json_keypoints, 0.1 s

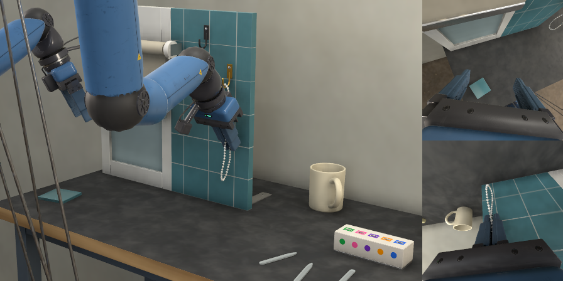R 542 -47 161, 57 8 -82, -14 99 0, 8. L 372 263 203, 36 -23 -90, -36 -93 9, 94. Camera -536 -1074 545, 68 69 -25, 71 -70 1
{"right": {"points": [473.4, -56.3, 259.6, 543.6, -60.3, 161.4, 539.8, -33.0, 161.4]}, "left": {"points": [328.8, 291.1, 311.7, 351.3, 210.6, 208.4, 392.8, 316.2, 198.0]}}

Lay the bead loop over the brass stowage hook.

{"right": {"points": [472.2, -43.4, 251.5, 541.9, -43.5, 153.2, 539.0, -23.5, 153.3]}, "left": {"points": [328.3, 291.0, 312.0, 350.8, 210.5, 208.8, 392.3, 316.1, 198.3]}}
